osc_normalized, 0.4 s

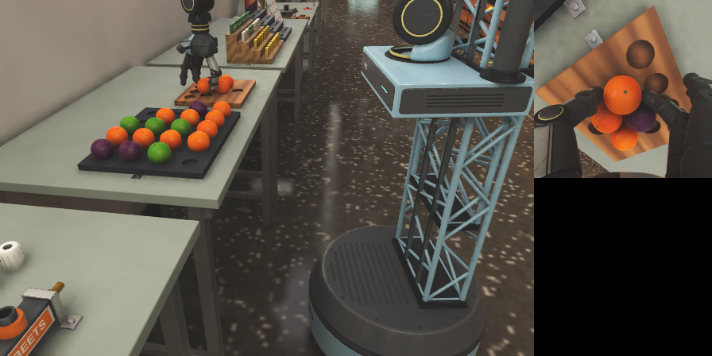R 673 -353 879, 0 0 -100, 71 -70 0, 51, tips 0 -39 176, 30 95 177, 0 35 178, -30 95 176. Camera 448 1068 1318, 1 -86 -51, -100 0 -2

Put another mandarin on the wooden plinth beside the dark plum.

[-0.005, -0.002, -0.060, 0.000, 0.000, 0.000, 0.30, 0.000, -0.047, 0.007, 0.000, 0.000, 0.000, 0.000, 0.076, 0.017, 0.000, 0.000, 0.000]
